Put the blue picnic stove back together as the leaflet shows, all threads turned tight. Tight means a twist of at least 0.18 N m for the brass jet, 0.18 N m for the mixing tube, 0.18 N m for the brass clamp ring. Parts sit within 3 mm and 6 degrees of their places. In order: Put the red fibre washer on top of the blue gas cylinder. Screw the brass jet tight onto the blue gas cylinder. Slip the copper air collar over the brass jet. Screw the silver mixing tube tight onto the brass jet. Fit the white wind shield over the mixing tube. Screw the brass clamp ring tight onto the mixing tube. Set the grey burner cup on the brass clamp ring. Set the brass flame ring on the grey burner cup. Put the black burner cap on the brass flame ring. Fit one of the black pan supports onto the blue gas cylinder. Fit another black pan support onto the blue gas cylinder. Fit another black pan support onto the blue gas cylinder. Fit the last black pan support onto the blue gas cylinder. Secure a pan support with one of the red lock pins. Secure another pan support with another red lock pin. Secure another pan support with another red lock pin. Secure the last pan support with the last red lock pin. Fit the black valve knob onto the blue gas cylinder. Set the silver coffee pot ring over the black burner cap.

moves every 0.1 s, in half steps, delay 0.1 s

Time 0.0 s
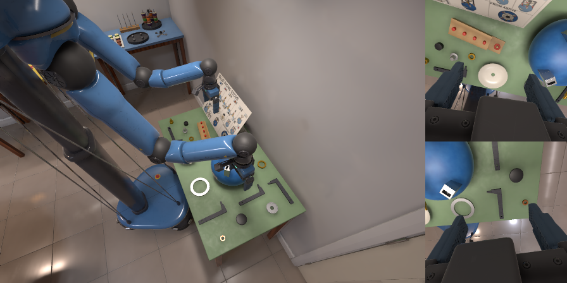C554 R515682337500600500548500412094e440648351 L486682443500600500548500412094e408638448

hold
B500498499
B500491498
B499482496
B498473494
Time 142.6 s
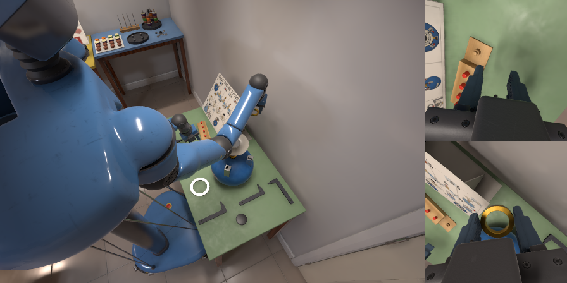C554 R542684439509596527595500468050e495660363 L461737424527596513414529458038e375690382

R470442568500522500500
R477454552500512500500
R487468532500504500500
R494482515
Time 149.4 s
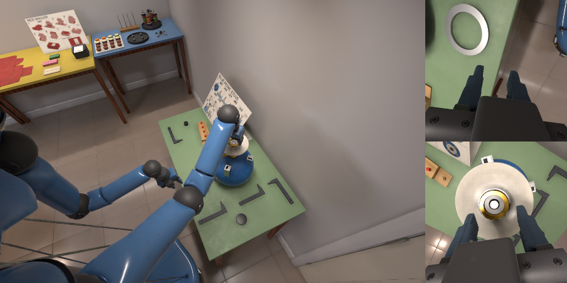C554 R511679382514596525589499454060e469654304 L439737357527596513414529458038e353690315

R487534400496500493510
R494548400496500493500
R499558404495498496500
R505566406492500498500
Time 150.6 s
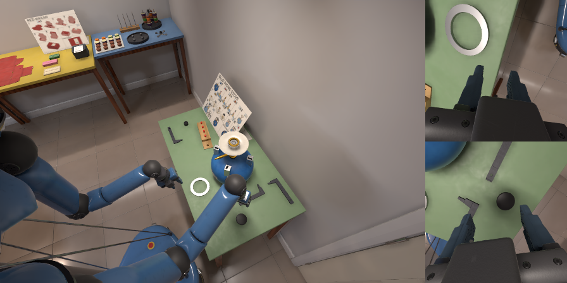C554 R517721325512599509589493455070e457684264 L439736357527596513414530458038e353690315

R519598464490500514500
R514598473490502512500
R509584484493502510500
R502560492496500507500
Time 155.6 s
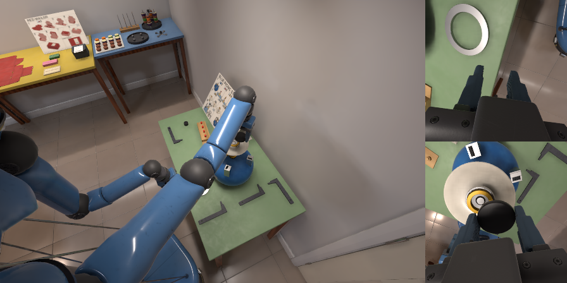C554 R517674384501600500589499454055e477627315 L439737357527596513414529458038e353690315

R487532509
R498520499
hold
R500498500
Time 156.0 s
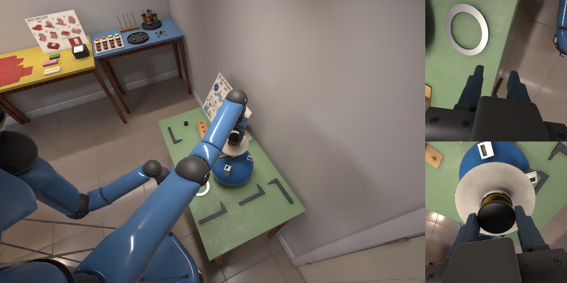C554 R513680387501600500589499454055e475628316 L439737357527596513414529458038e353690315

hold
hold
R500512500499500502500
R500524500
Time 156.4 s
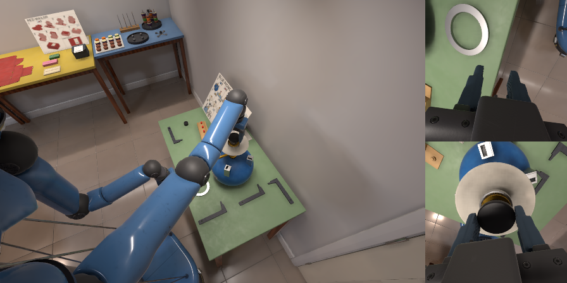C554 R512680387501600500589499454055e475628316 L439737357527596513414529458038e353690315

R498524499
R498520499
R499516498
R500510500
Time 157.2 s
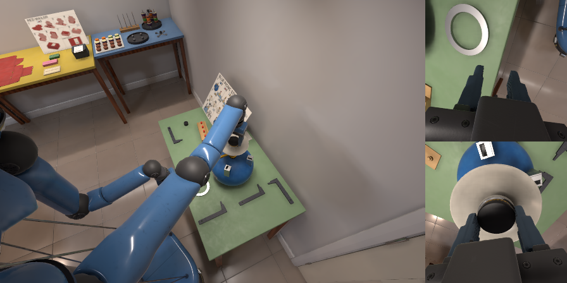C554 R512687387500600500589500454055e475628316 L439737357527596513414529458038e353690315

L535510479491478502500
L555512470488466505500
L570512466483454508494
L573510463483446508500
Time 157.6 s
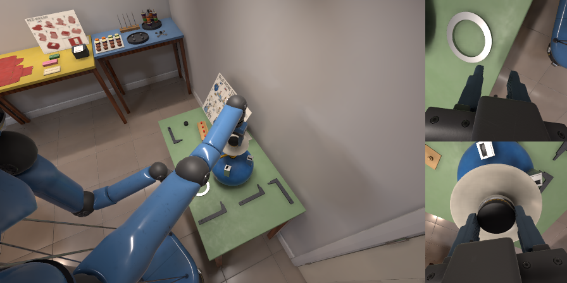C554 R512687387500600500589500454055e475627316 L447738353523597511422525443038e359690318

L569508462483442508500
L566506459483440508500
R499496498 L564504458485440508500
R499488498 L560504457488440507500
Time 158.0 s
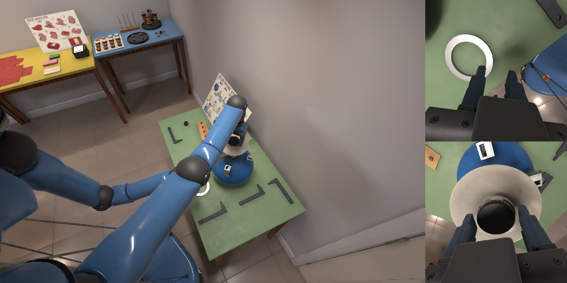C554 R512687387500600500589500454065e475627316 L463741345513599506452512413032e377688323

R500482500 L561504455490440507500
R500480500 L560506451491440508500
R500482500 L559508448491440508500
R500488500 L559518446493442508500
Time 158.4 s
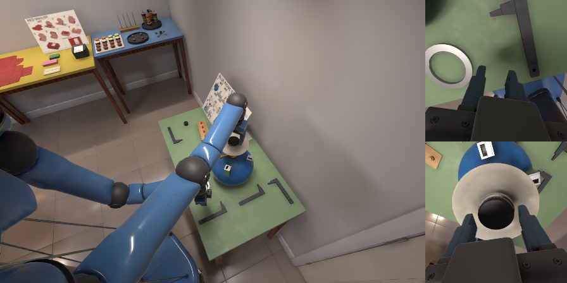C554 R512683387500600500589500454065e475628316 L476742335505600503496503400032e394683323

L555528447495446509500
L536532463496458505500
L516532480499472504500
R498500499 L504520493
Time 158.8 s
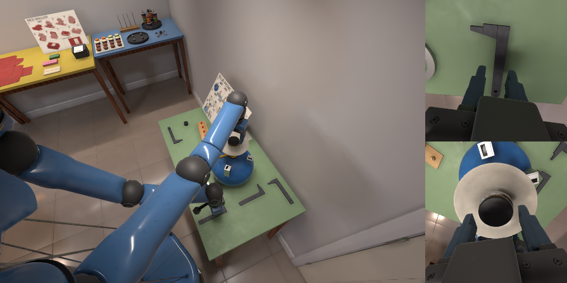C554 R513682387500600500589500454065e475627316 L488748324498600499535500406032e410675321

hold
hold
hold
hold
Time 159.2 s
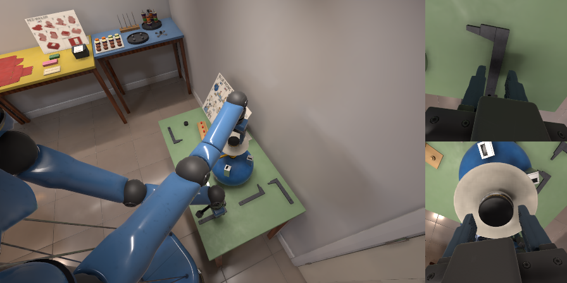C554 R512682387500600500589500454065e475627316 L488750323497600499540500408032e412674321

hold
L498512499498498499500
L494526498
L494534498500500500500
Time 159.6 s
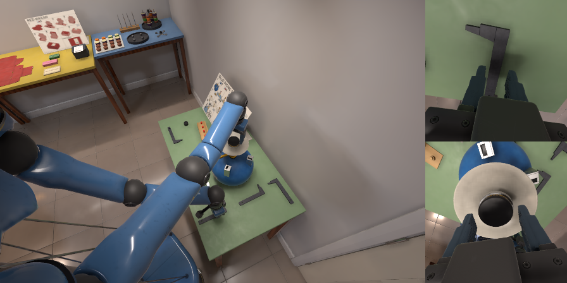C554 R512682387500600500589500454065e475627316 L488752323497600498541500409032e412674321

L494538498
L496532499
L500522500
L500510500
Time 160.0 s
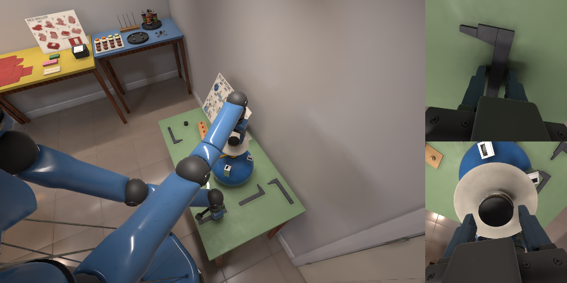C554 R512682387500600500589500454065e475627316 L487760323497600498540500409032e414672321

hold
hold
L500498500500500500478
hold
hold
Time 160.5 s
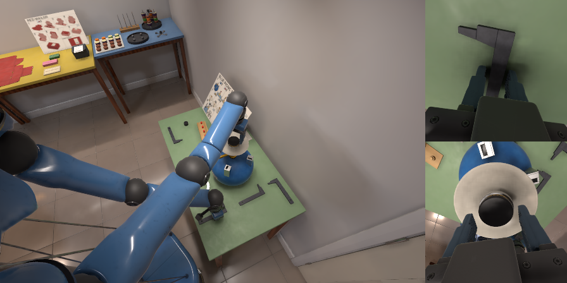C554 R512682387500600500589500454065e475627316 L487761323497600498540500409032e415672321

hold
hold
hold
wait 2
R492480498 L501484498
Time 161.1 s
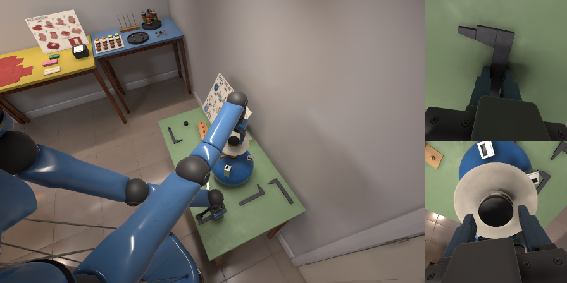C554 R512682387500600500589500454065e475627316 L487761323497600498540500409020e415672321

R487458496502500501500 L501464498496498499500
R484446497511498499500 L507438498483492495500
R481444501521498498467 L513418500469486491500
R479438502532498497500 L516406501459482492500
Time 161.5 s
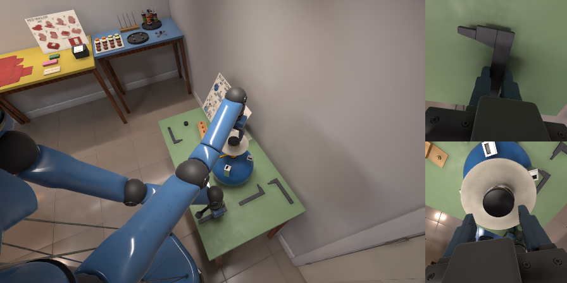C554 R510675387500600504589502454065e474632315 L488753323499600493543494410020e411674322

R479432502541496495500 L520400502452478492500
R477422500550496494500 L525398501448476493500
R475412499555498491500 L525400501445476496500
R473402499560500488500 L522400502444478498500
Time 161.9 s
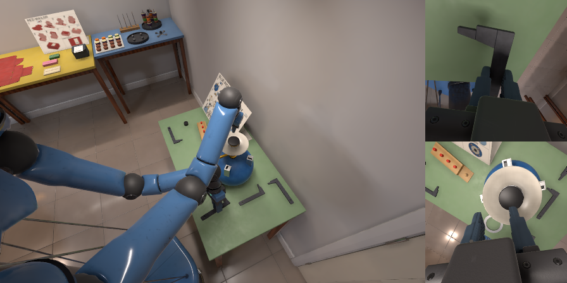C554 R505659387503594534590512458032e471647308 L492732323509591459555462426020e409675329

R471398498560500486500 L520400502446478499500
R471394494561500484500 L520402502445480503500
R470388487561500482500 L520402504443482504500
R470386481558500479500 L519400506443482504500
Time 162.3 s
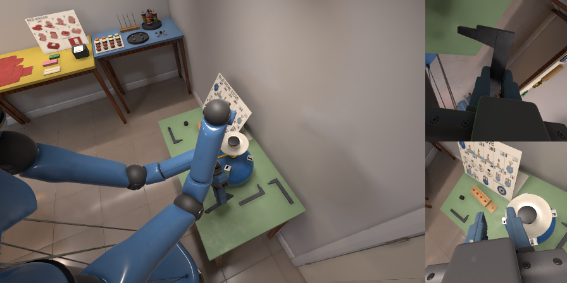C554 R499637386512569572592520466032e468659300 L497710323519567428565437458020e411672338

R469386477556500479500 L517400505442484506500
R467386470552496480500 L517398505441486508500
R467390461546494478500 L517394507443488509500
R469400447540490478500 L516390509443490509500
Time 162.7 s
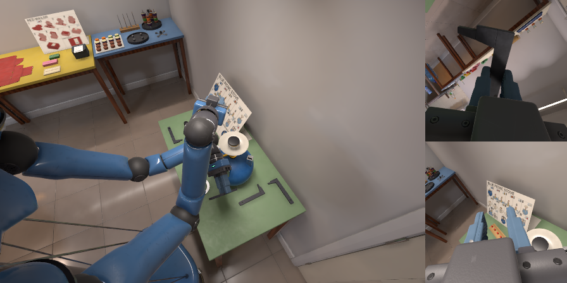C554 R493612380519531593595518475032e464665294 L501688325527531409571430497020e413669344

R470410433536484477500 L518388509441492508500
R477436414530480475500 L518388511446494507500
R485468402523476471500 L518394511453498505500
R495502401517474470500 L512418508464500502500
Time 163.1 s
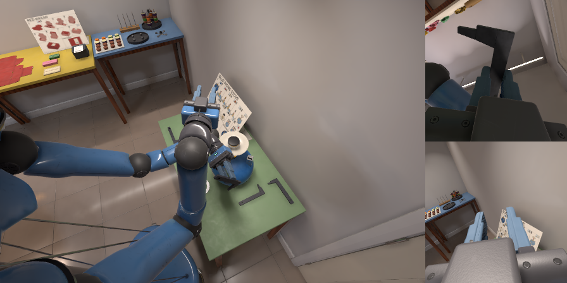C554 R486593365511502599599506489032e467669288 L505663327532492406575441530020e415666346

R502528407513470470500 L509446505477500502500
R506546414507468469500 L503472503489500501500
R508558421504468466500
R510568422501466461500 L498498499498498499500
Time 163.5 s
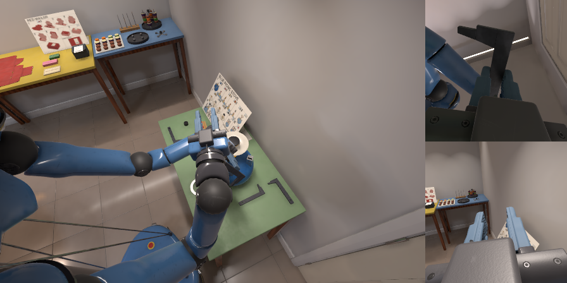C554 R486598345488492599598482510032e471677269 L507650329532475409576449540020e417665347

R511574418498464458500 L498500499
R511570414495466461500
R511560412493472467500
R506534429495482480500
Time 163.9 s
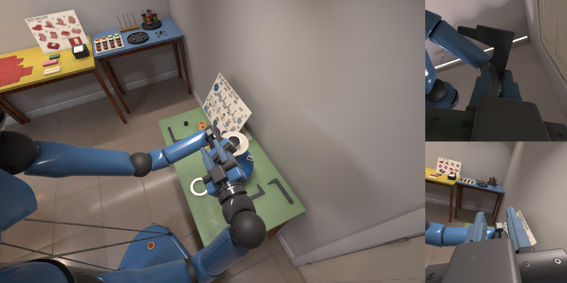C554 R488613326463500593583455534032e471681256 L507650329533474409575449542020e416665346

R499508452
R499500475
R498500493498500499500
R500500500
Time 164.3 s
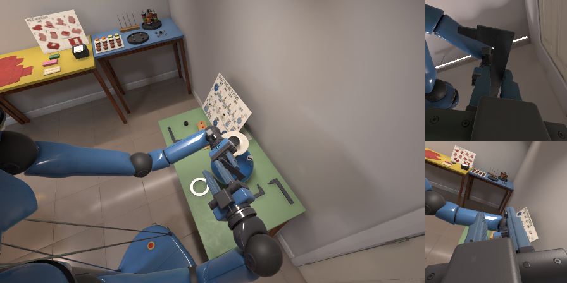C554 R489617315456506590576449540032e473681251 L507650329533474409575449541020e416665346

hold
hold
hold
hold
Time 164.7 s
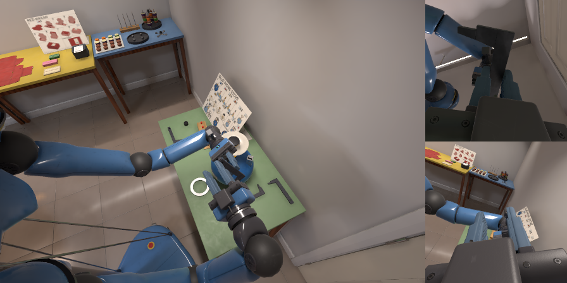C554 R489617315456506590576449541032e473681251 L507650329533474409575449541020e416665346

B503502500
B508504500
B512506500
B516509500
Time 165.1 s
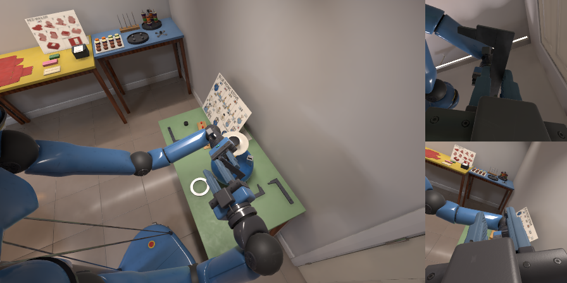C554 R490617316456506590576449541032e474681252 L507650330533475409575449541020e417665348

B520511500
B523512500
L499498502 B526514500
B528515500
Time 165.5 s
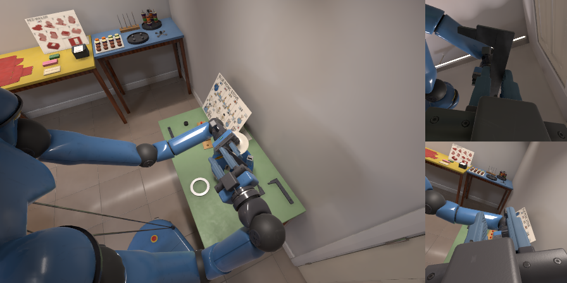C554 R493617327456506590576449541032e477681261 L511650341533474409575449541020e420665357

B530516500
B532517500
B533518500
B534518500
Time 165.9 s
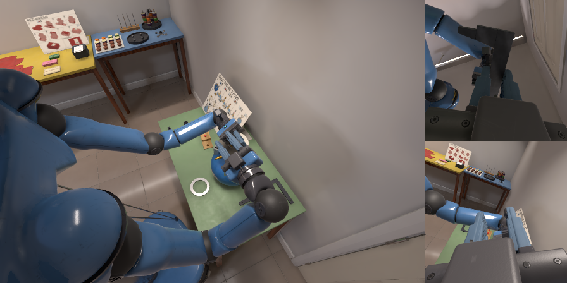C554 R498617342456506590576449541032e482681276 L516650356533474409575449541020e425665372

B534518500
B534518500
B533518500
B532517500
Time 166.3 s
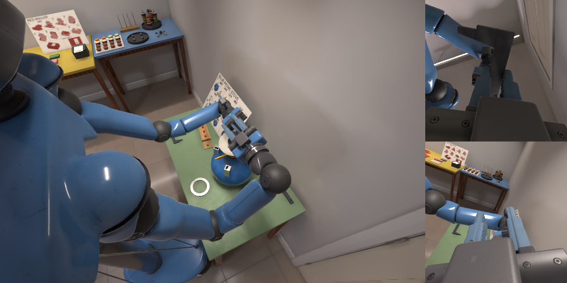C554 R504617358456506590576449541032e487681292 L522650372533474409575449541020e430665388

R498498499 B530516500
B527515500
B525514500
B522512500
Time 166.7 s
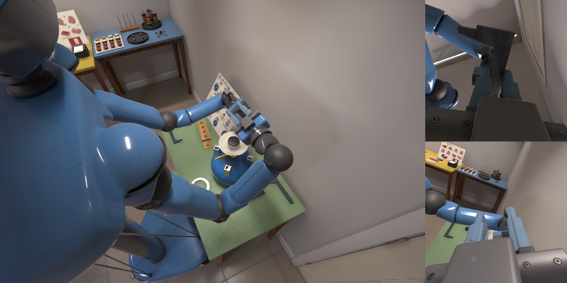C554 R509617373456506590576449541032e492681307 L526650387533474409575449541020e435665403

B518510500
B514508501
B511506501
B507503500
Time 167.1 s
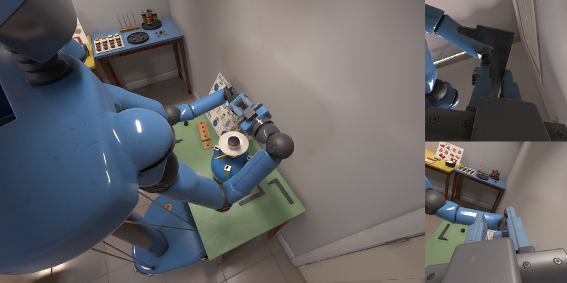C554 R511617381456506589576449541032e495681316 L529650395533474409575449542020e438665412

B503501499
hold
hold
hold
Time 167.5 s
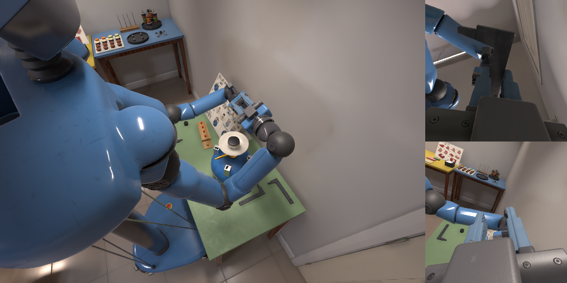C554 R512617382456506590576449541032e496681318 L530650396533474409575449541020e439665414

hold
hold
hold
hold
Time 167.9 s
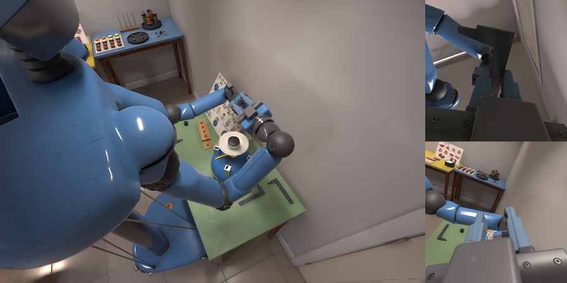C554 R512617382456506590576449541032e496681318 L529650396533474409575449541020e439665414

hold
R504512507496502499500 L488486499496502499500
R509528519488504497500 L477474500488506499500
R516544530480510496500 L464460502480510496500
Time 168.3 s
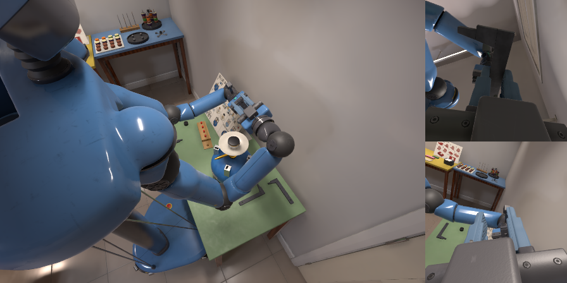C554 R513619383457509590576449541032e495681318 L528649396532472409576450542020e438666413

R523552536474514495500 L457452504474512495500
R516542530480512496500 L463460504478510496500
R508526523488508499500 L475472501488508499500
L486486498494504498500
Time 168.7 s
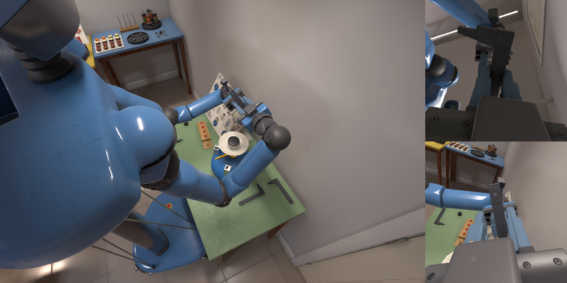C554 R516629390465523591578453542032e495681321 L520640397524458413578454543020e435669412

R499502502
hold
hold
R495504511
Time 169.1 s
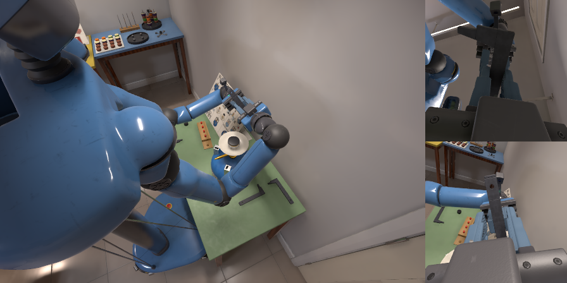C554 R517630391466525591578454542032e494681322 L519639397523456413578455543020e434669412

R489508524499498502500
R487510532
R488510534
R490506528
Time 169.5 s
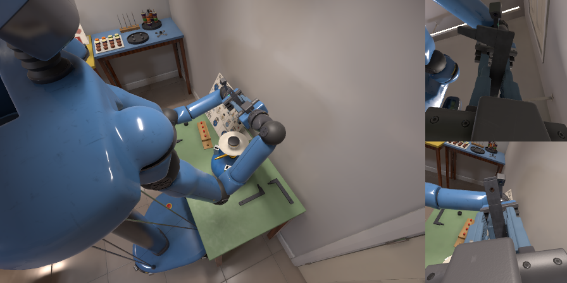C554 R514632397465525590578455543032e492681323 L519639397523456413578454543020e434669412

R491504518
R495502509
hold
hold
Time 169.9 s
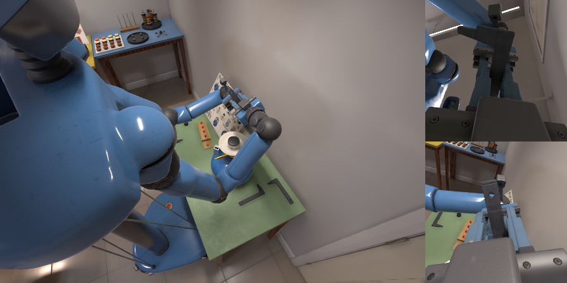C554 R513633401465525590578455543032e491682325 L519639397523456413578454543020e434669412

R499498498500500500478
hold
hold
R500500500
hold
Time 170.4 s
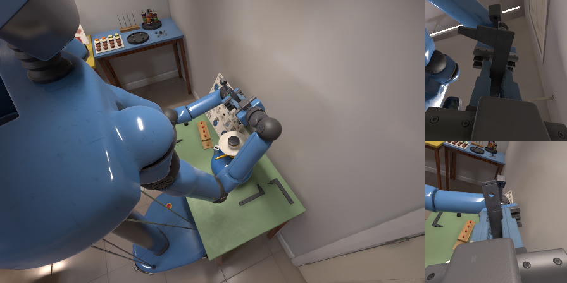C554 R513633400465525590578455543020e491682325 L519639397523456413578454543020e434669412

hold
hold
hold
L498498499500500500514
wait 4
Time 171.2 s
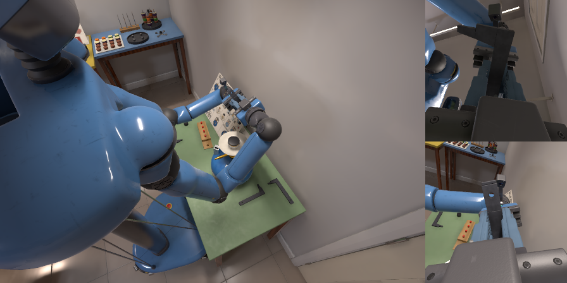C554 R513633400465525590578455543019e491682325 L519639397523456413578454543034e434669412

hold
L498504508
L494510521
L492514529
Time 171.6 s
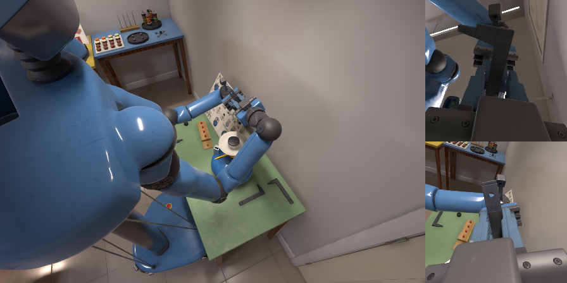C554 R513633400465525590578455543019e491682325 L519640398523456413578454543034e434669412

L491514531
L493510523
L497504510
hold
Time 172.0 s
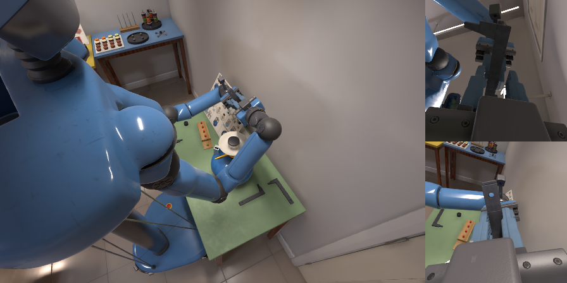C554 R513633401465525590578455543019e491682325 L517642404523456413578455543034e434668415

hold
L484488506
R499500502501500498500 L464476515
R500514506499506489500 L441464523502498501500
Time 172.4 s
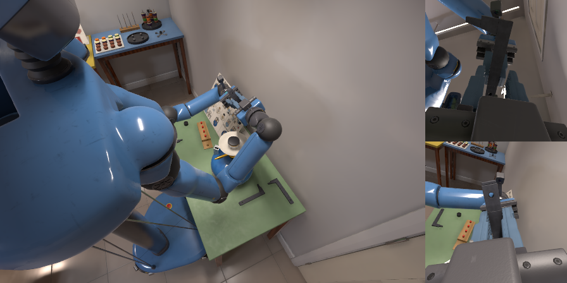C554 R513633400465525590578455543019e491682325 L515641405523457413578455543034e433669415

R502530513498512479500 L424448524504498501500
R508544521493520467500 L415438519
R513554527488526455500 L413434512502498501500
R515558527486526448500 L415432506
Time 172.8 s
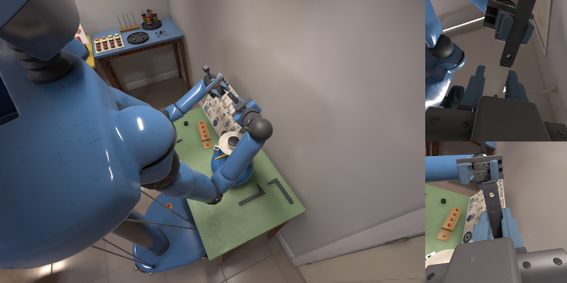C554 R515641404481534592572441536019e486684324 L498629409525459412578454543034e423675415

R517554526482526447500 L416430501
R520550525480526446500 L418428497499502498500
R518546524478524448500 L418428495497504497500
R517544522473522450500 L420430496496504499500
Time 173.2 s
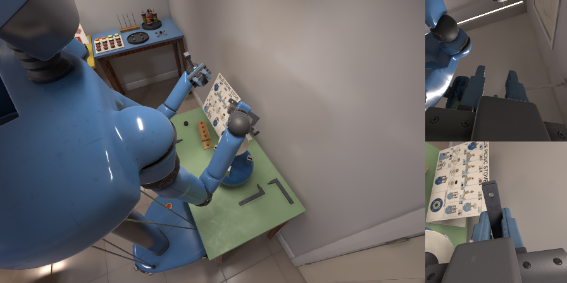C554 R519653410515547587550421534019e475687324 L480614409525459412577454543034e415679415

R517540522470522452500 L426434497496504499500
R517538522470522454500 L442450500
R515538519467522455500 L462470501
R514540517463522456500 L483486501498502499500
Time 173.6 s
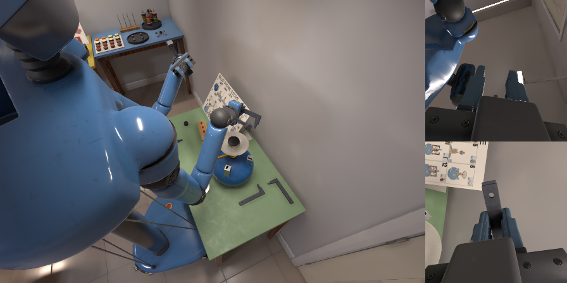C554 R523662415547554570527416546019e468688325 L465601408523458412578454543034e412680416

R514540517460520457500 L496494501
R512538516458520459500 L500498500498500499500
R511538514455522462500
R507540512454524466500
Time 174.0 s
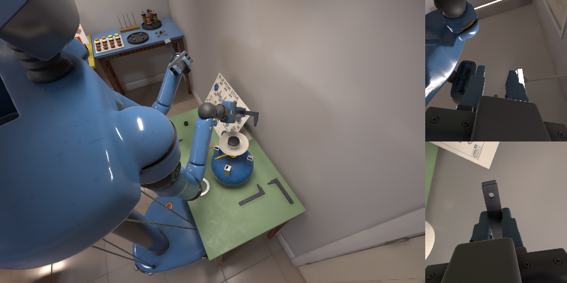C554 R526671419574552543510428569019e464687329 L464600409523457413578455543034e411680417

R505538512453524468500
R504540507452526471500
R503542505451528475500
R499546504450528479500
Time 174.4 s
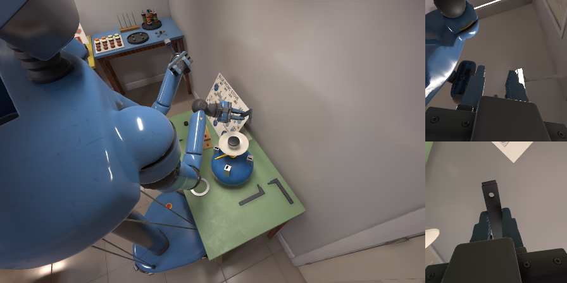C554 R527681421590542509512455589019e462684340 L464600409523456413578455543034e411680417

R496548501449530481500
R492550491452530486500
R490550485457528490500
R492538479466524494500
